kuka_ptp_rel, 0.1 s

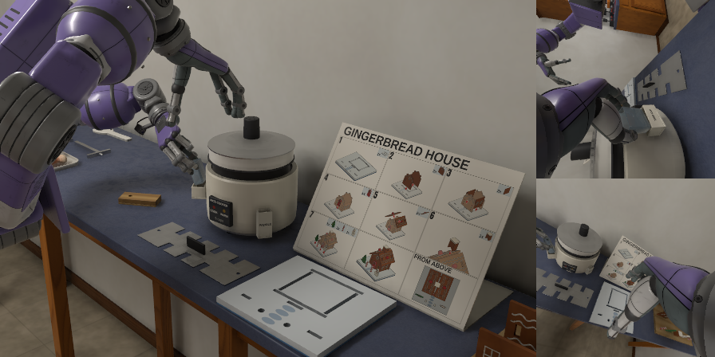R joints 40 129 33 108 -58 78 -145, 406 -264 372, 0 0 -100, 100 0 0, 96, tips 15 -12 123, 21 106 124, 4 106 125, -13 107 122. L joints 112 46 -68 85 133 -66 -116, 575 73 141, 49 -56 -66, 68 73 -12, 45, tips 15 -16 124, 23 -76 125, 6 -76 125, -10 -42 56. Torso joints 338. Base. Camera -124 -1178 678, 55 75 -37, 81 -59 1

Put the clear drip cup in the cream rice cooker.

L: PTP_REL {A1 0.54, A2 0.44, A3 -0.61, A4 1.84, A5 -1.98, A6 1.35, A7 0.99}
L: GRIP(29.9)
